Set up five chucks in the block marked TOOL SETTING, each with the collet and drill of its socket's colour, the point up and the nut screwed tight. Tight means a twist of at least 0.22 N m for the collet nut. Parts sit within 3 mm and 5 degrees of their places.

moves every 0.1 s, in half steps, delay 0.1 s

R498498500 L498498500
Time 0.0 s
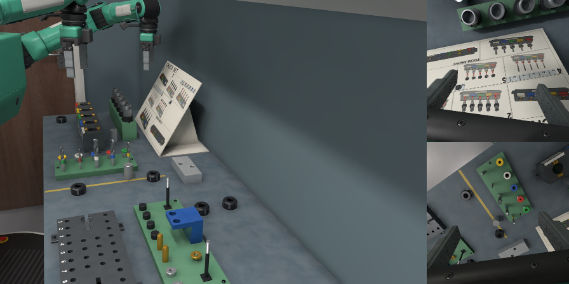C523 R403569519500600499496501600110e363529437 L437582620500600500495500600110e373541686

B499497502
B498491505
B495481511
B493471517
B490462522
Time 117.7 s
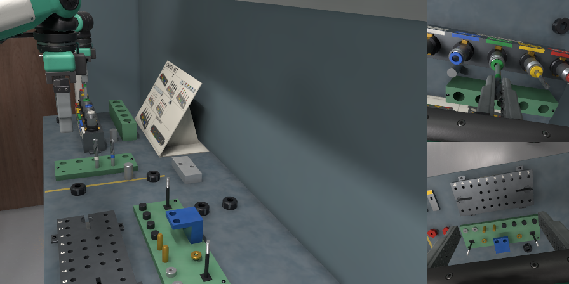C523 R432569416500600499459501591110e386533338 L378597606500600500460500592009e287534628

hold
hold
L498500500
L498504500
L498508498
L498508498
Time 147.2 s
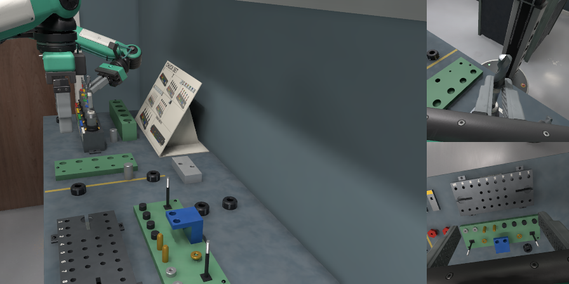C523 R432569416500600499459501591110e386534338 L394596569447545428419500559013e333544610

hold
L498502502
L498508502
L496510500
L496508500
L496506500
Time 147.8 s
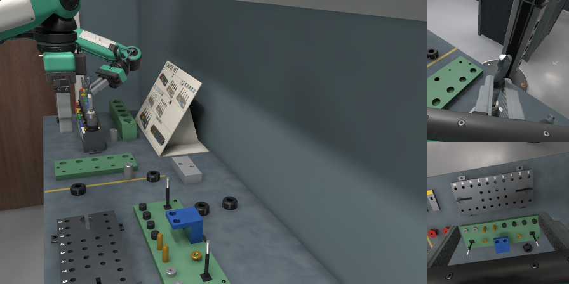C523 R432569416500600499459501591110e386534338 L394598569447545428420500559013e333546610

L498506500
L498506500
L498508502
L496508502
L496508500
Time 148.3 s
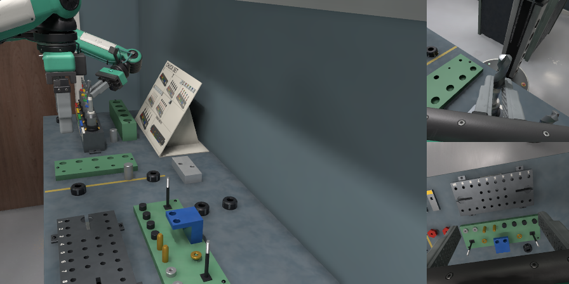C523 R432569416500600499459501591110e386534338 L394600569447545428420500559013e333547610

L496508500
L498510500
L498510500
L498508500
L496508500
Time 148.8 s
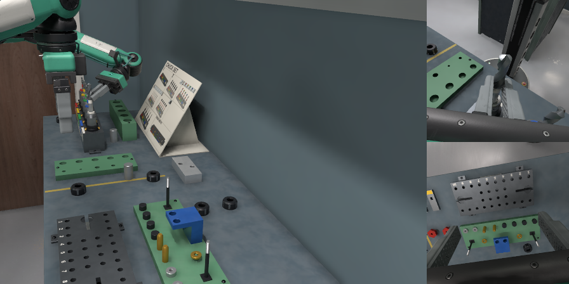C523 R432569416500600499459501591110e386534338 L394603569447545428420500559013e334548610

L496508500
L496508502
L498508502
L498510500
L496510500
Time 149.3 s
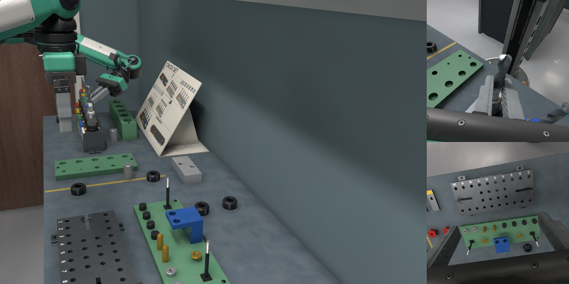C523 R432569416500600499459501591110e386534338 L394605569447545428419500559013e334550609

L496510500
L496508500
hold
hold
hold
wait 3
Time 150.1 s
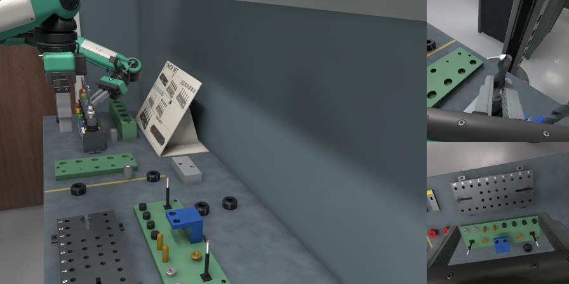C523 R432569416500600499459501591110e386534338 L394608569447545428420500559013e334551609

hold
L496498502500500500523
Le508494494
hold
hold
L498498500
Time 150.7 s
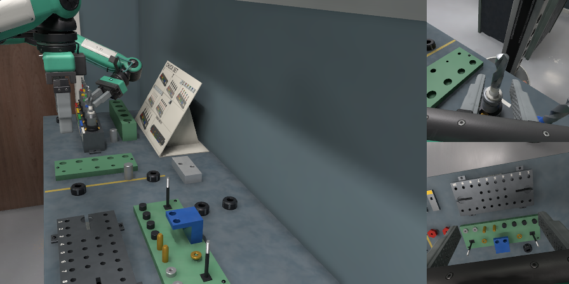C523 R432569416500600499459501591110e386534338 L393608569447545428420500559036e335550609

L498496500
L498496502
L502494506
L508488514
L512478522
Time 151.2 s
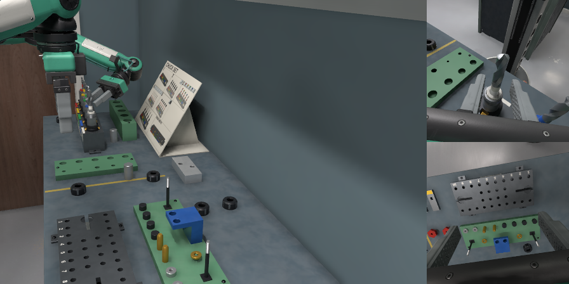C523 R432569416500600499459501591110e386534338 L394607570447545428420500559036e335550609

L514466524504502492500
L512454522512504480500
L508444516516506472500
L502438510518508470500
L500440504520510470500e482438508
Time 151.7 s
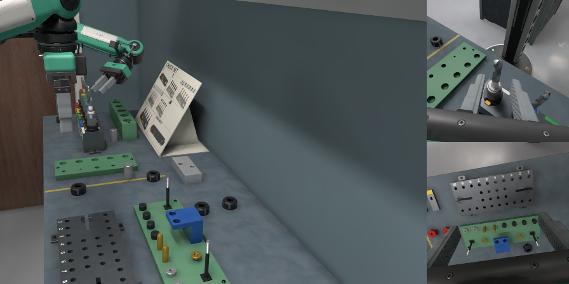C523 R432569416500600499459501591110e386534338 L398596575452558435422506562036e334543609

L500446500520512470500
L500460488520512470500
L500474476520512472500
L500490462520512472500
L498502448520512472500
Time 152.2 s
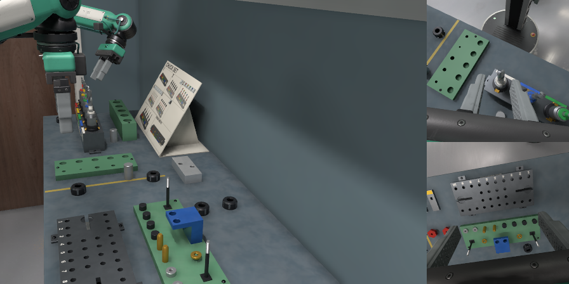C523 R432569416500600499459501591110e386534338 L399586571466582455433513573036e326527612

L498508440522512472500e502468490
L498510436522514474500e508466484
L498510436522514474500e512470482
L498512440522514476500e514472480
L498510448522514476500
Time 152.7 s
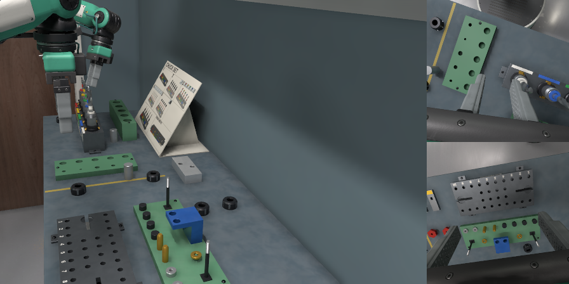C523 R432569415500600499459501591110e386534338 L399588556481595475445511583036e326520610

L500508458522516476500
L500510472524516478500
L502518490526514478500
L502520502520512482500
L498514504
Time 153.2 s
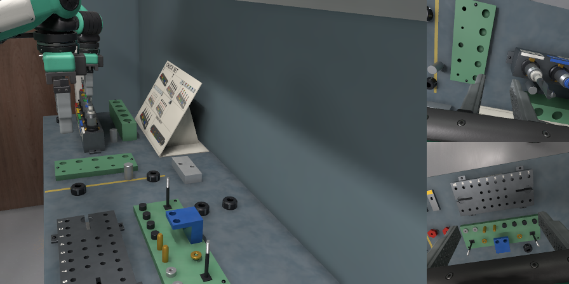C523 R432569415500600499459501591110e386533338 L401592548498600498458501591036e330513604

L496508504
hold
hold
hold
L498502490500484500524e510492488
L500508478500470500500
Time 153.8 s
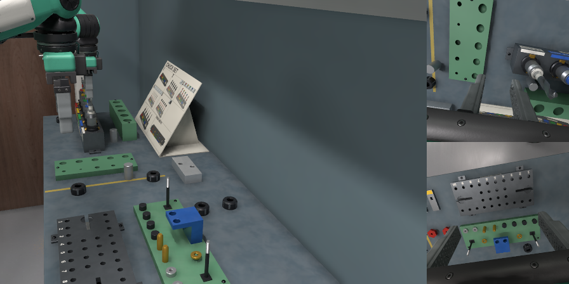C523 R432569416500600499459501591110e386534338 L401594549500600500460500592036e330513604

L502514460500464500500
L504522442500462500500
L504528426500462500500
L506532420500464500500
L506532418500464500500e554502440
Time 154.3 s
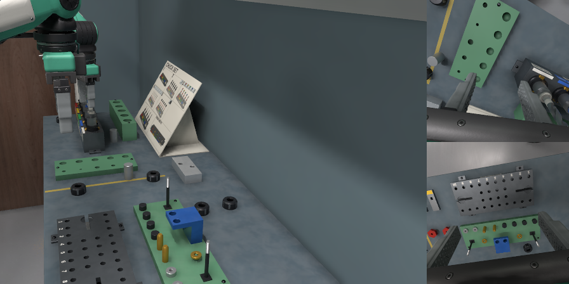C523 R432569415500600499459501591110e386533338 L402600534500600501431499572060e341511593

L506532418500464500500e554502434
L506532418500464498500e550506434
L506532416500464498500e550510430
L506532416500464500500e546510430
L506532418498464500500
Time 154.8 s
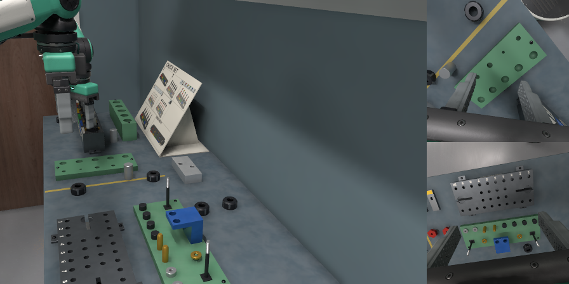C523 R432569415500600499459501591110e386533338 L406609512500600501411499546060e355512575

L506534418498464498500
L506534422500464498500
L504544436500464500500
L502552452500464500500
L500562472498464498500
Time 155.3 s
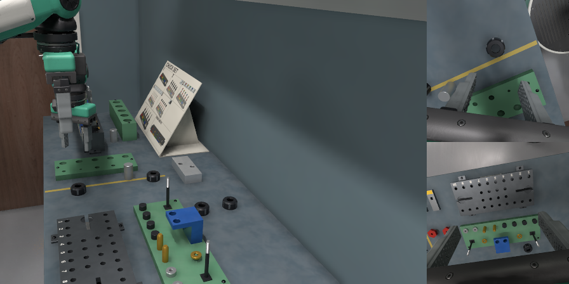C523 R432569415500600499459501591110e386533338 L408618493500600501401499517060e363517560

L498566488500464498500e518532468
L496560498500462498500
L498548500500466498500e512534488
L498530502500480500500e508538506
L498518502500492500500e506534510
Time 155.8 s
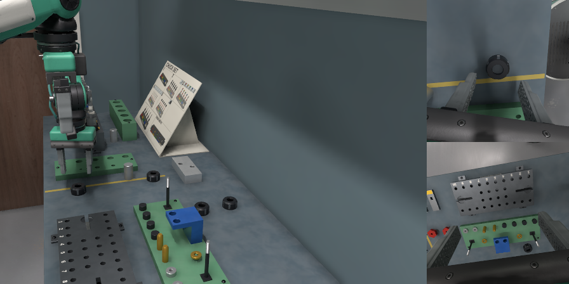C523 R432569415500600499459501591110e386533338 L408635489500600501402500482060e368527553

L498506502
hold
hold
hold
L498510498
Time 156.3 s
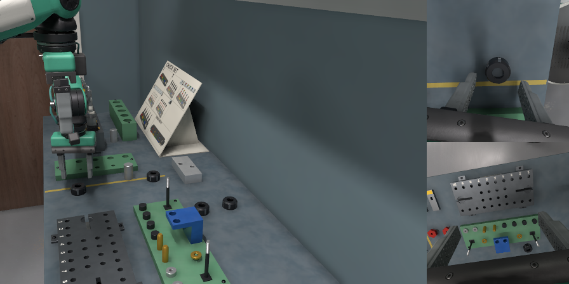C523 R432569415500600499459501591110e386533338 L408637489500600501402500480060e368528554

L500524498
L498536498
L498540498e508546498
L498532500e504546510
L498520502e502536510
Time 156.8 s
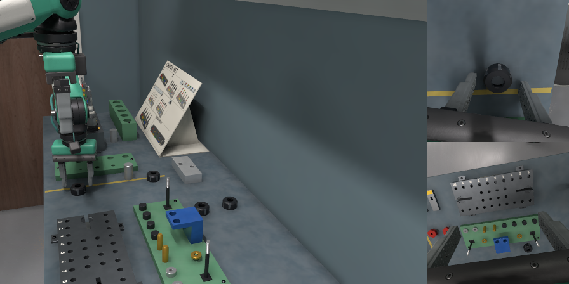C523 R432569415500600499459501591110e386533338 L409645488500600501402500480060e370537554

hold
hold
hold
L498500500500500500460
L498500500500500500460
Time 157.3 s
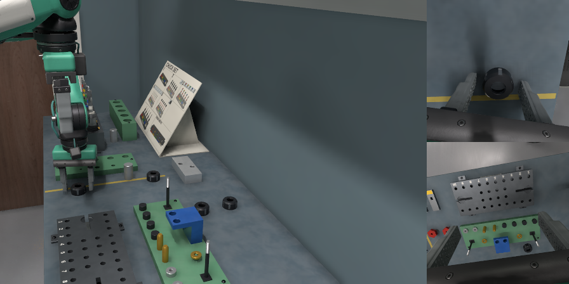C523 R432569415500600499459501591110e386533338 L409647489500600501402500480060e370538554

L496498502500500500460
L496498502498500500490
L498498502498500500490
L498498500500500500490
hold
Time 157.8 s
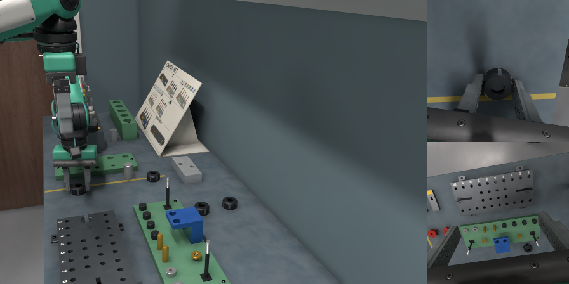C523 R432569415500600499459501591110e386533338 L409647489500600500402500480041e370539555

hold
hold
hold
hold
L498484502
L496464502500498498500
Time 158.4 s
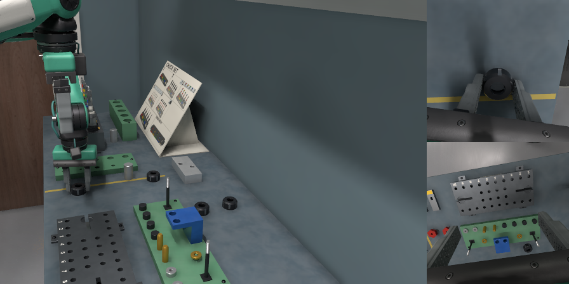C523 R432569415500600499459501591110e386533338 L409646489500600501402500480041e370538555

L498432502500484498500
L496408500500470500500
L496392500500462502500
L496388502500460500500
L498384502500460500500e478428504
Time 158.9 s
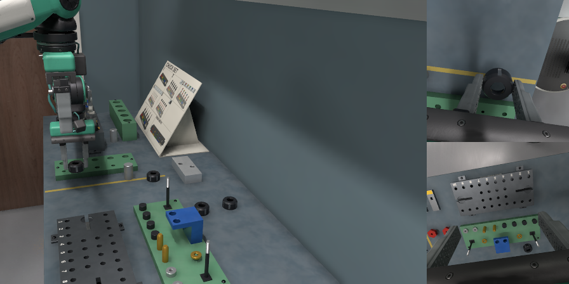C523 R432569415500600499459501591110e386533338 L409622489501600501410501455041e366522558

L496388502500462500500
L496388502500462500500
L496396506500462502500
L492410522500460502500
L486434542500462500500
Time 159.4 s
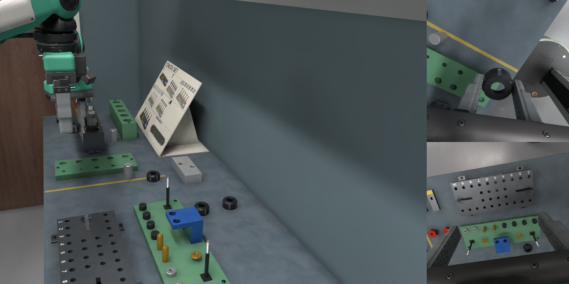C523 R432569415500600499459501591110e386533338 L408597489500600500429500429041e360508560

L478462572500462500500e460462546
L472482594500460500500
L468492606500460500500
L466496608500462500500
L468496610502462500500
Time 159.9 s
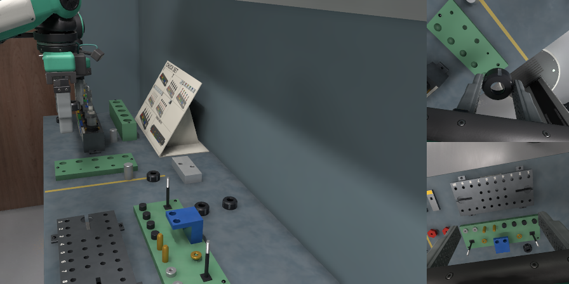C523 R432569416500600499459501591110e386533338 L401590514500600500462500407041e344497578

L468496608502462500500e442486564
L468494608500462500500e438488560
L468496608500462500500
L468496608500462500500
L468496608502460502500e436522572
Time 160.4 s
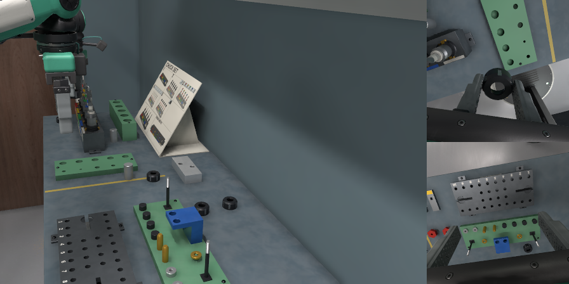C523 R432569415500600499459501591110e386534338 L392589542501600500497500400041e326495595

L468494608502460502500e434544580
L468496610502462500500e430548576
L468496608500462500500e426548568
L466496608500462500500e426548560
L468496608500462500500e428552554
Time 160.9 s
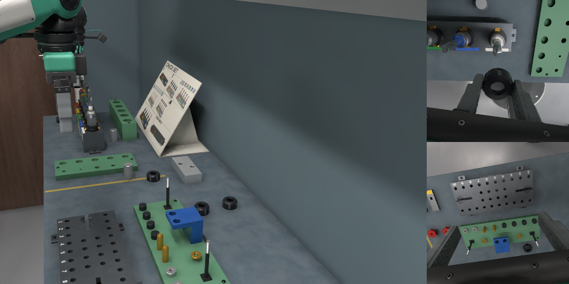C523 R432569416500600499459501591110e386534338 L385589568500600500530500404041e310504611

L468494610502460500500e430550546
L468496610502460500500e432538536
L468496608500462500500e436540530
L468494608500462500500e440544526
L468496608502460500500
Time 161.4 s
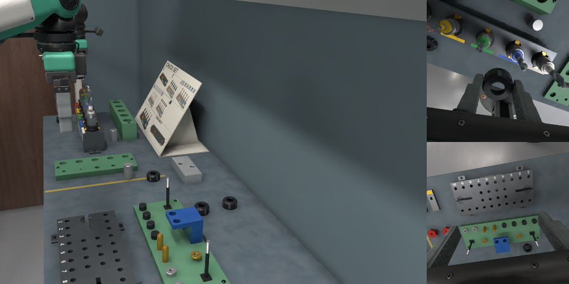C523 R432569416500600499459501591110e386533338 L376588597500600499561499421041e289516623

L468496606502460500500
L468494608500462500500
L468494606500462500500e460534512
L470496606500462500500
L470502600502460500500
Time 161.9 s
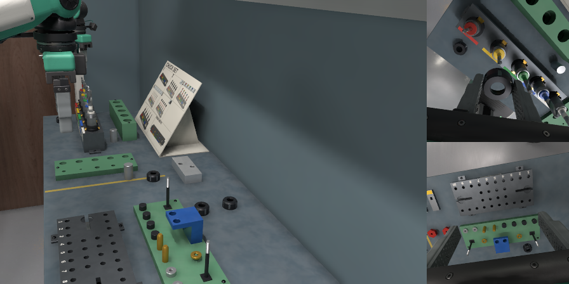C523 R432568416500600499459501591110e386533338 L366587628500600499587500451041e273527627

L474510586502460500500
L482526562502460500500
L490540536500464500500
L494538516500478500500
L498524504
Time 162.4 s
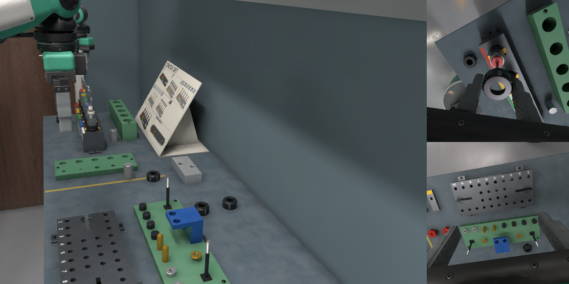C523 R432569416500600499459501591110e386533338 L362594643500600500598500480041e270531628

L498510498
L498502496
hold
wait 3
L500496498
L500496496
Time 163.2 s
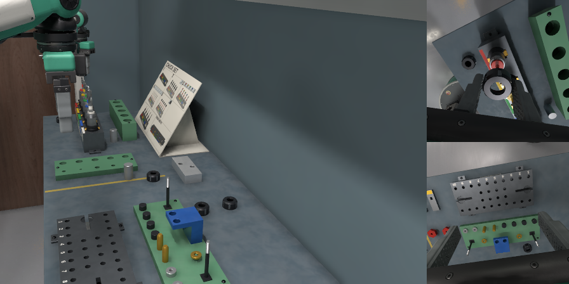C523 R432569416500600499459501591110e386533338 L362597643500600500598500481041e270532628

hold
hold
hold
L496514498
L496532498
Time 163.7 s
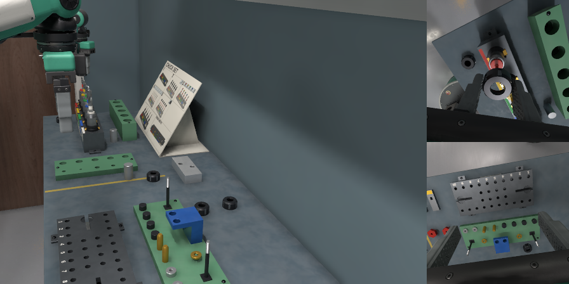C523 R432569416500600499459501591110e386533338 L362598642500600500598500481041e270532628

L496540500
L496540500
L498540498e506518502
L498538498e508516502
L498534498e510514502
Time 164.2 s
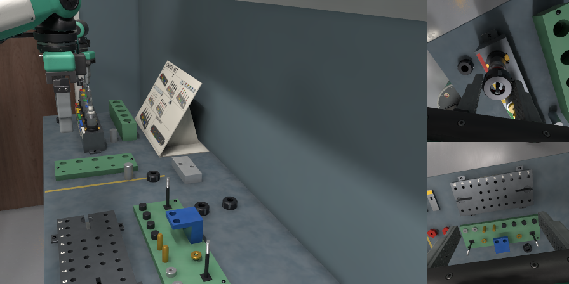C523 R432569416500600499459501591110e386534338 L362609642500600500598500481041e271536629

L498528500
L498520498
L498512498
L498508498
L500506498
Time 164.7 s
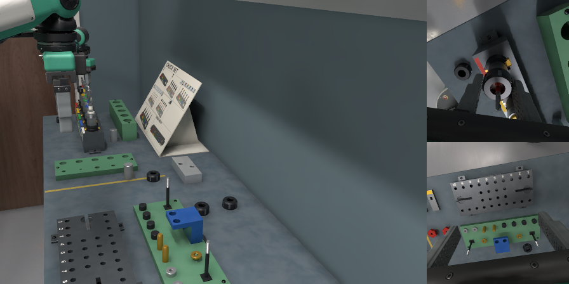C523 R432569416500600499459501591110e386533338 L362615643500600500598500481041e272538629

hold
hold
hold
L498502498500546500500
L498502498500590500500
L498502498500612500500e504500500
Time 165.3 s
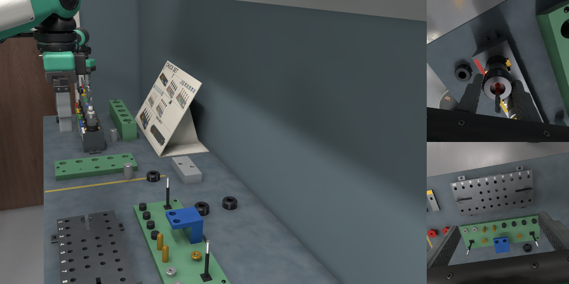C523 R432569416500600499459501591110e386533338 L362615643500600500592500460041e272538629

L498502498500612500500
L498502498500614498500
L498502498500614498500
L498502498500614500500e506502500
L498502498500614500500
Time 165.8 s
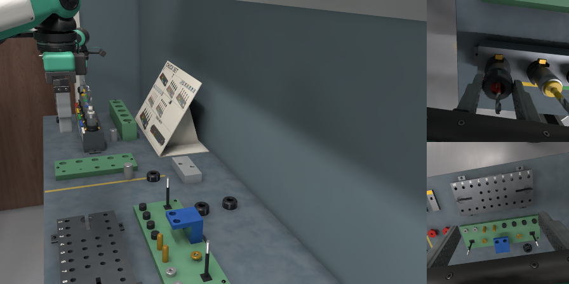C523 R432569416500600499459501591110e386533338 L362615642500600500513500401041e272539629

L498502498500614500500
L498502498500616500500e504502500
L498502500500614498500
L498502500500612498500
L498502500500614500500e504500500
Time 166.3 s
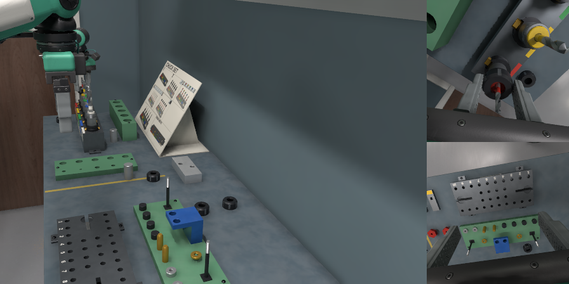C523 R432569416500600499459501591110e386533338 L362615642500600500429500430041e272540629

L498502500500612500500
L498502500500614498500
L498502500500614498500e504500500
L498502500500614498500
L498502500500614498500
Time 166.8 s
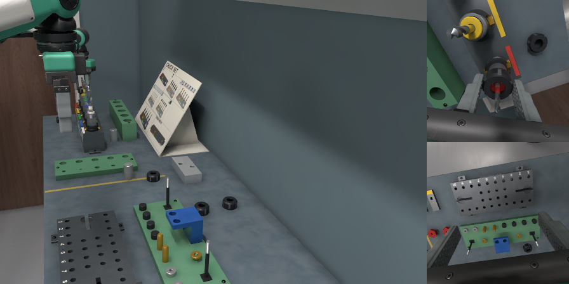C523 R432569416500600499459501591110e386533338 L361615642499600500406500535041e272540629

L500502500500614498500
L500502500500606498500e506500500
L500500500500568498500
L500500500500526498500
hold
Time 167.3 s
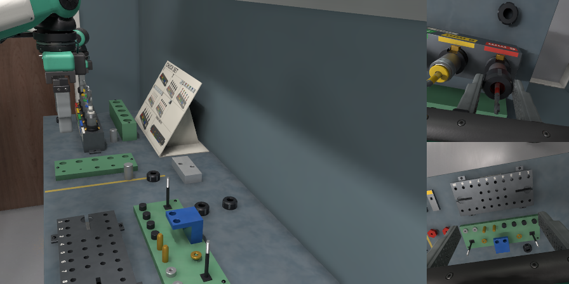C523 R432569416500600499459501591110e386534338 L361615642499600500461500592041e271540629

hold
L498500498500500498512
L498500498500494500500
L498500498500454500500
L498498500500414500500
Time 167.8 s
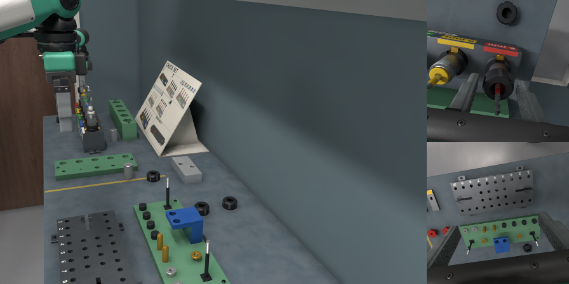C523 R432569416500600499459501591110e386534338 L362616642499600500450499586053e271540629

L496498500500394500500e506498500
L498498498500388500500
L498496498500388498500
L498498498500388500500e506496500
L498498500500388500500
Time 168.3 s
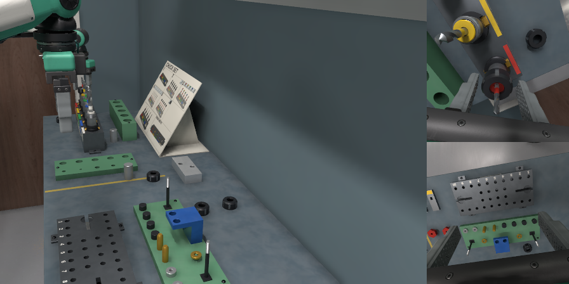C523 R432569416500600499459501591110e386534338 L361616642500600500401500514053e271541629

L500498500500390500500
L498500498500390500500e506498500
L498498498500390500500
L498498498500388500500
L496498500500388500500e502492498
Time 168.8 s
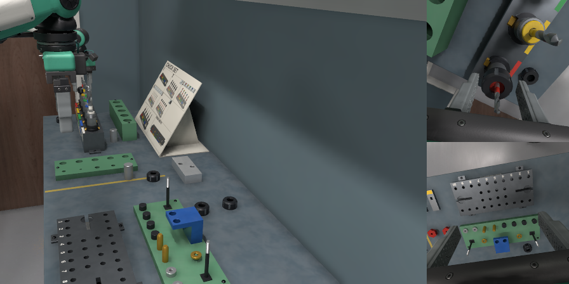C523 R432569416500600499459501591110e386533338 L361616642500600500436500423053e271540629

L498498500500390500500
L500496498500390500500
L498498498500388500500
L496500500500390500500
L498500500500390500500e508494500
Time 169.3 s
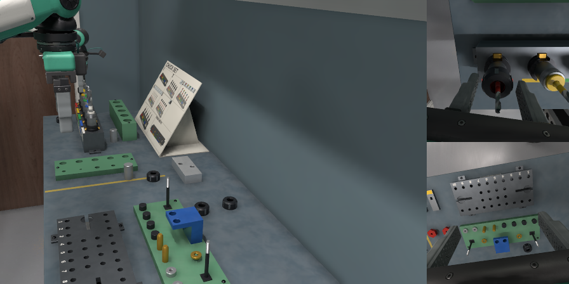C523 R432568416500600499459501591110e386534338 L361616642500600500533500406053e271539629

L498498498500388500500
L500498498500390500500
L498500498500388502500
L498498500500388502500e508490498
L498498500500388500500
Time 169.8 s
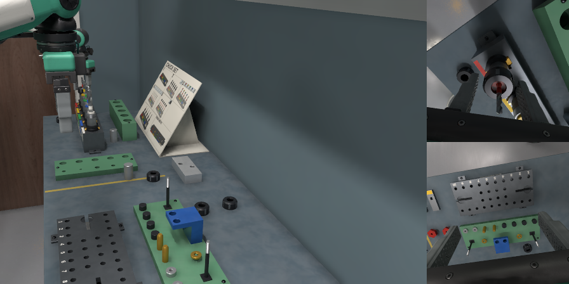C523 R432569416500600499459501591110e386533338 L361616642499600500598501478053e272539629

L498496498500388500500
L498498498500390500500
L498498498500388500500e508494500
L498500498500390500500
L498498498500388500500
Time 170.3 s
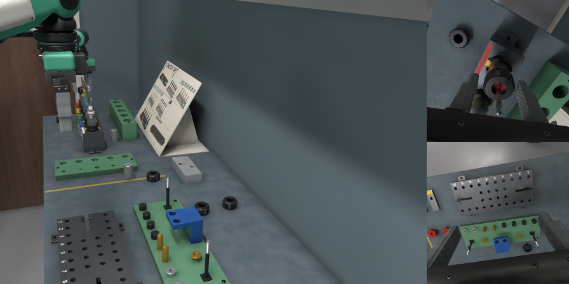C523 R432568416500600499459501591110e386533338 L361616642500600500562500579053e272537629

L498500500500396500500
L498498500498434500500
hold
L498498498500496500500
hold
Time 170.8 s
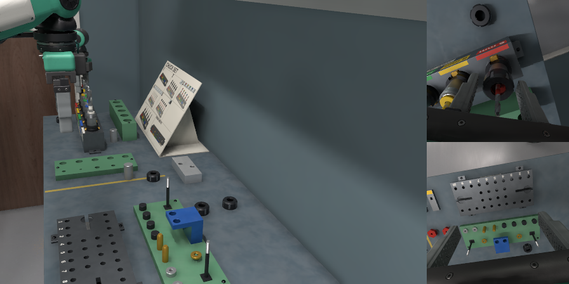C523 R432569416500600499459501591110e386534338 L361616642500600500516500599053e272538629

hold
L498496500500502500460
L498494502500502500460
L498496500500500500460
L498494500500506500490
